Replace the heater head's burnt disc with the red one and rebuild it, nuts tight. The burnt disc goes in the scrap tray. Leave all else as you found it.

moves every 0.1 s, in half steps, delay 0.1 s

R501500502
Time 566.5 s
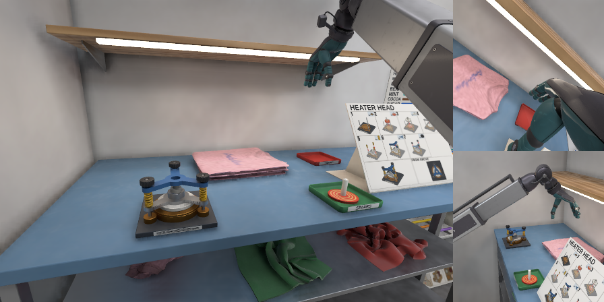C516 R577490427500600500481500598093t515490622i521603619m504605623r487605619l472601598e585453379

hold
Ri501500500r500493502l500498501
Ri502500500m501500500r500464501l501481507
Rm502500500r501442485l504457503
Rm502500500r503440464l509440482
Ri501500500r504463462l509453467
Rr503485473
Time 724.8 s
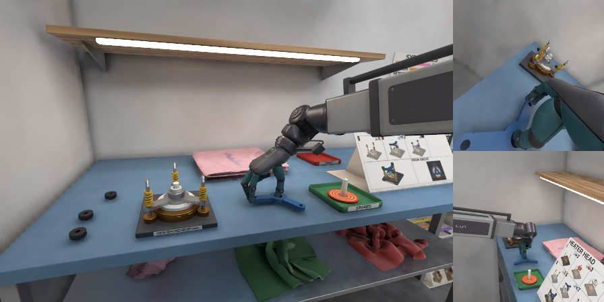C516 R530567376499600500402499478060t515509622i524584623m506584623r493529564l484531557e566511363

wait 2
R501504502501500497500
R500508500503500497500
R500508500
R501508502
R501506502
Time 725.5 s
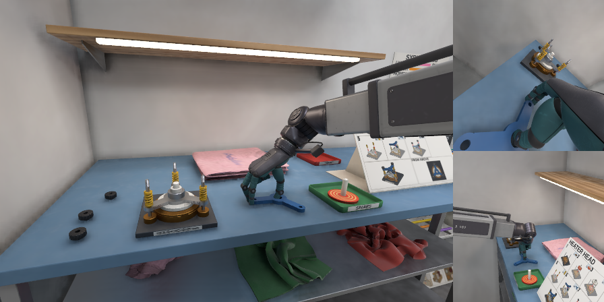C516 R529568375501600501402501478060t515509622i524584623m506584623r493529564l484531557e565511363

R503504501
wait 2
Rt500510499i500495500m500494499r500500499l500500501
Rt501500500i500501500m501500500r500500499l500500499
Rt500499500m500501500r499500500l501500500
R501502502t500499500r499500500l501500500
Rt500499500i499500500m500501500r500500501l500500501
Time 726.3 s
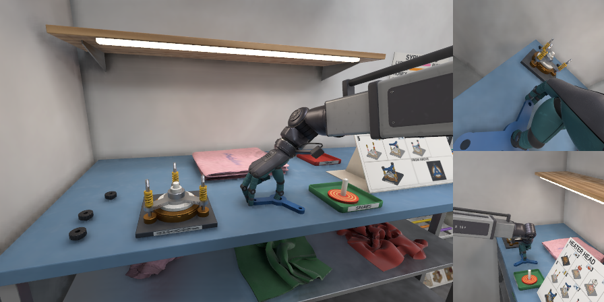C516 R530569376501600501402501478063t515508622i524586623m506586623r492529564l483531556e565512363

Rt500499500i500501500r501500500
R503494501t500495499i500505499m500506500l500500501
R503486501t500493499i500507499m500508500r500500504l500500502
R501476502t500496500i500505500m500506500r499501509l500500509
R501470502i500502500m500502500l500500506
R503480501t500501500r499502508l499501507
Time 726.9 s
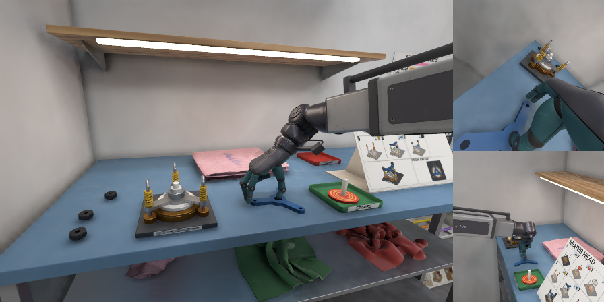C516 R529566376501600501402501478076t515502622i524593622m506593623r493529569l483531560e565509362

R503494501t500501500m500499500l499501505
Rl499501506
Rl500501504
hold
hold
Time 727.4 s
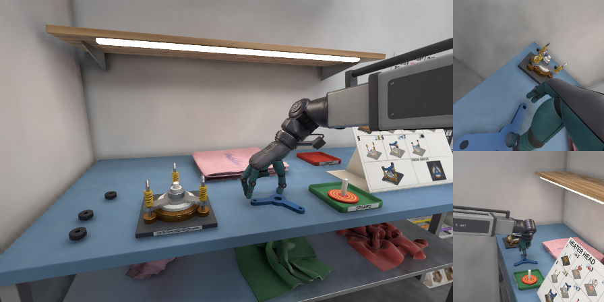C516 R530563375501600501402501478075t515503622i524592622m506593623r492531578l482532570e565507362

R501486502t500503500i500492501m500497500
R501466502t500507500i500489501m500493500
R497444499500502500500t500510500i500487500m500490500
R488430492500506500500t500510500i500489500m500489500
R465424481498518501500t500508500i500491500m500489500
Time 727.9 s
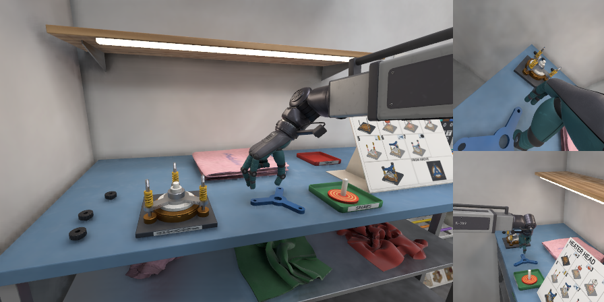C516 R529554375501600502402502480056t515510622i524580623m506584623r492531578l482532570e565501362

R442428471499530503500t500506500i500496500m500495500
R425446462499540503500t500506500i500497500m501495500
R414466456499546503500i500499500m501499500
R408476452499548503500t500500499i500496499m500496499
R409478454499546503500t500497500i500499500m500498500
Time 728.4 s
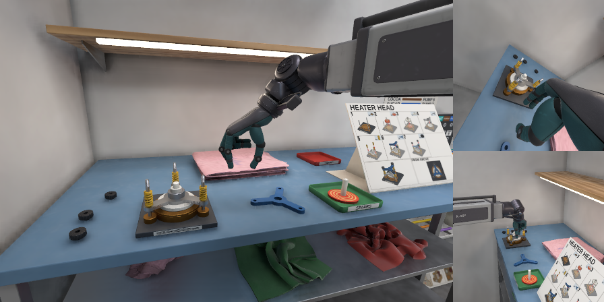C516 R510540365501600500401501513039t515520622i524573623m507575623r492531578l482532570e554488347

R419482458499542503500t499500500i500501500
R432490464501536502500t500501500
R451508474501526502500t501509499i499497500m500497499r500500499l501500500
R467526483501518502500t500502500i500501500m500499500r499500500l500500501
R484538493t500502500i500499500m500499500
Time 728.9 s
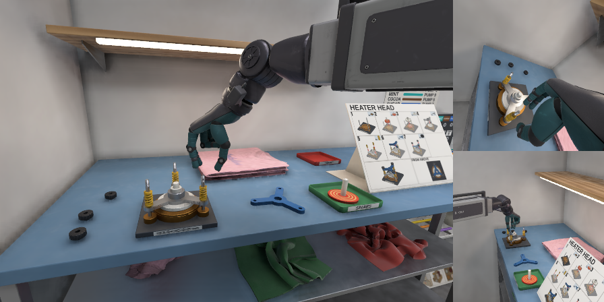C516 R492538355501600500410501544034t515523621i523571623m506572622r492531578l482532570e537486330

R496538500i500502500m500501500
R501524502i500501500m500501500
hold
R503502503
hold
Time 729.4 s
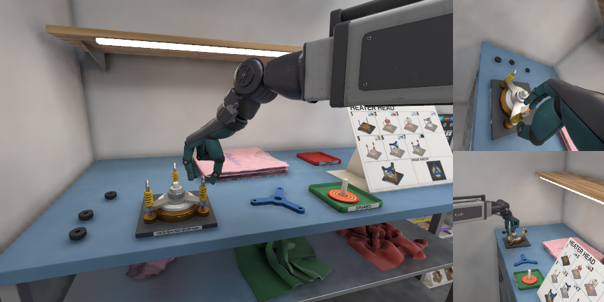C516 R491545355500600500411500546035t515522622i523573623m507573623r491531578l481532570e535492329

R501500502
hold
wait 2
R503506501t500503500i500497500m500497500
R501514502t500504500i500496500m500496500
R501520504t500504500i500496500m500496500
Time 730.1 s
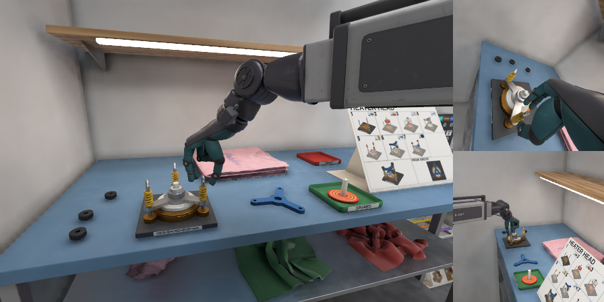C516 R491546355500600500411500546032t515524622i523571623m507571623r491531578l481532570e535492329

R501522504t500504500i500496500m500496500
R501518502t500503500i500496500m500496500
R501516502t500503500i500495500m500496500
R503512501t500503500i500495500m500496500
R503506501t500504500i500495499m500496500
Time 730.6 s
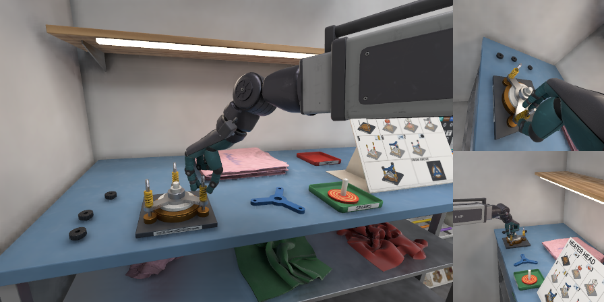C516 R490551355500600500411500546020t515529622i524564623m506565623r491531578l481532570e535497329

R501502502t500504500i500495499m500496500
R501502504t500504500m500496500
Rt499504500i500499500m500496500
Rt499499500i500502500m500501500
Rt500504498m500498499l501500500
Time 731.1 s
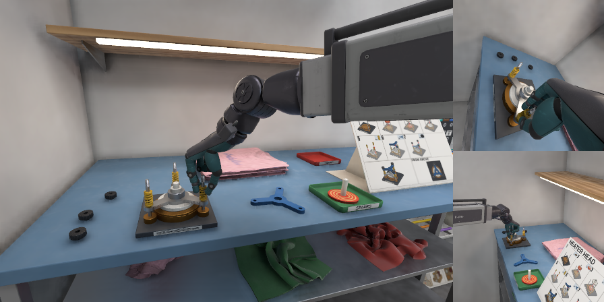C516 R491552355500600500411500546012t515533622i524560622m507560623r491531578l481532570e535498329

R501500502t501508497i499500500m499496498r501499496l502500497
Rt500504499i500501500m500497499l502499496
Rr501499496
R501496502r500499496l501500497
R501484502r500499496
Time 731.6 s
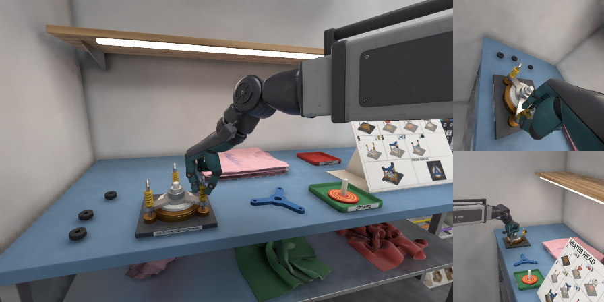C516 R491552355500600500411500546013t516533622i523562622m507561623r492530574l483531566e535498329

R503472503
R503460503
R503454501
R501450502
R501450502r500500498
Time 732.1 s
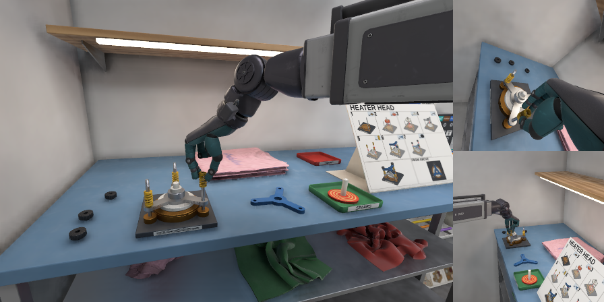C516 R491542355500600500411500546013t516533622i524562622m507561623r492529572l483531564e535491329

R501450502
R497454503498504501500
R471468509498520501500
R440486517500538500500
R417494524500552500500
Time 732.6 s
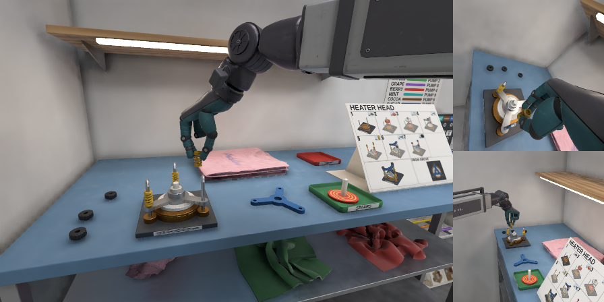C516 R486531356500600499416500555013t516533622i524562622m507561623r492529571l483531564e533481328

R407498525500560500500t500504499i500499501m499496499r499500498l501500500
R401498528503566501500t500505498r500500497l501500499
R397500527503568501500t500506498i500498500m500495498l501500498
R394500526500568500500t500506498r500499496l501500497
R395504528500568500500t500507498i499498499m500494497r500499496l501500497
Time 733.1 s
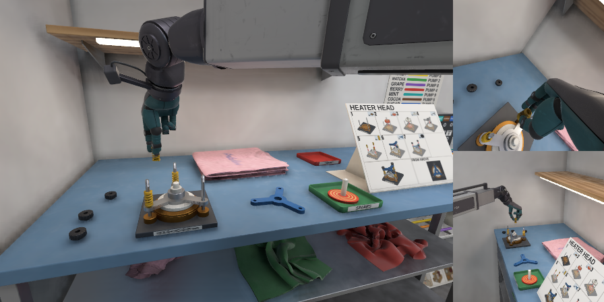C516 R460531362500600499460501592011t516534621i524561623m506560623r492529570l483531562e501481326

R401520526502564499500r500499496l500500497
R410542522502558499500t500508498i499497500m499493498r500500496
R432568518503542501500l500500498
R458590514501526502500
R483594507500512500500
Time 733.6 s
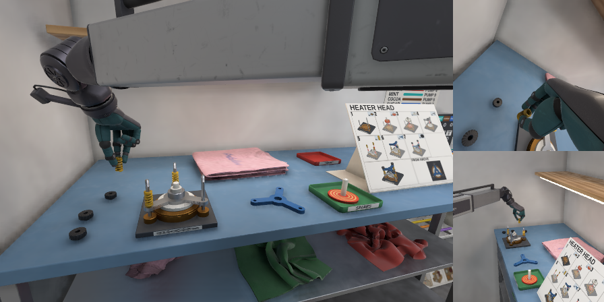C516 R437542367500600500509500600011t516534622i523560622m506560623r492528565l483531557e463488329

R497588503500504500500
R503568501t499508497m500494497r499500498l501500500
R503546501
R501524502
R501508502t498506498i501500500m500496498r500501499l501500501
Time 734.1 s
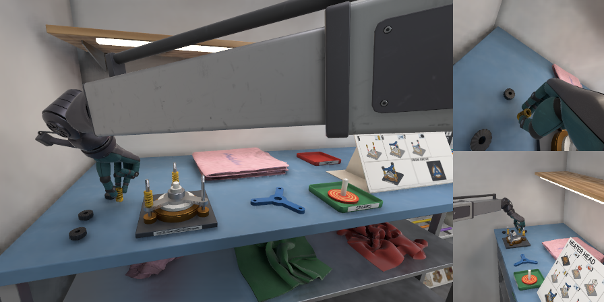C516 R436561367500600500513500599010t516534622i523560622m506559623r492528564l483531557e459506330

Rr500501500l501500503
Rr500501501
Rr499501501l501500503
Rt499503499r499500502l501500503
R501500502r499500502l501500504
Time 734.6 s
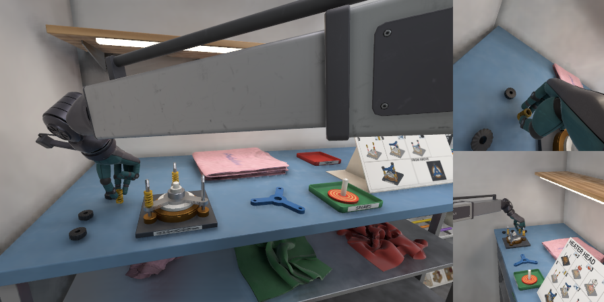C516 R435562368500600500513500599011t515534622i524560622m506560623r492529566l483531559e458507330

Rr500500502
hold
hold
R503500503500500504500
R505502502497500510500
R508504503495500510500
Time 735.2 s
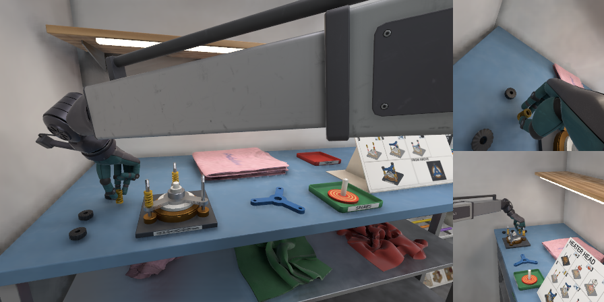C516 R435562368499600500513500599012t515533622i524560622m506560623r492529569l483531562e459507330

R507506502497500510500
R503508503498500507500
R503510501
R501510502
hold
